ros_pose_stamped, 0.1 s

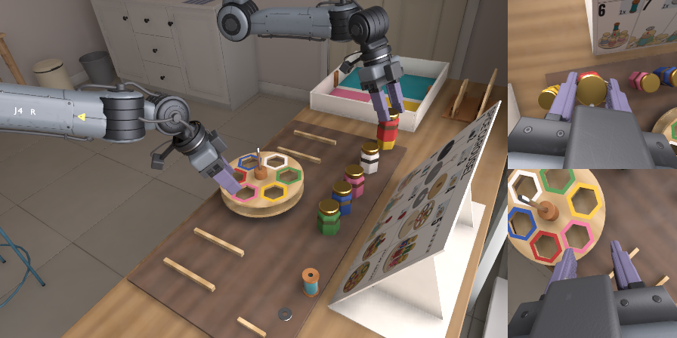R 203 -136 908, 27 35 -90, 79 -61 0, 50. L 424 224 936, 41 -14 -90, -33 -94 0, 42. Base. Camera 631 -571 1402, -50 61 -62, 82 57 -10
right_pose: {position: {x: 0.2031, y: -0.1365, z: 0.9080}, orientation: {x: -0.875, y: -0.429, z: -0.202, w: 0.099}}
right_gripper: {position: 0.0500}
left_pose: {position: {x: 0.4237, y: 0.2237, z: 0.9364}, orientation: {x: 0.961, y: -0.165, z: 0.217, w: 0.035}}
left_gripper: {position: 0.0421}
base: {forward: 0.0000, left: 0.0000, turn_left: 0.000}

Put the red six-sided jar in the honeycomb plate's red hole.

right_pose: {position: {x: 0.2114, y: -0.1812, z: 0.9245}, orientation: {x: -0.895, y: -0.387, z: -0.205, w: 0.088}}
left_pose: {position: {x: 0.3808, y: 0.1911, z: 0.9373}, orientation: {x: 0.955, y: -0.198, z: 0.215, w: 0.045}}
left_gripper: {position: 0.0292}
